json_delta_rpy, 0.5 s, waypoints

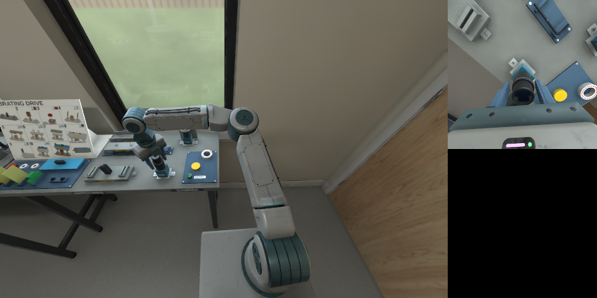R 434 408 902, 1 0 -100, 75 -67 0, 54. Base. Camera 3 145 1420, 69 -5 -73, -7 -100 0

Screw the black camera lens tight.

{"arm": {"position": {"x": 0.2, "y": 0.2, "z": -0.7}, "rotation": {"roll": 0.0, "pitch": -0.1, "yaw": 7.3}, "grip": 0.13}}
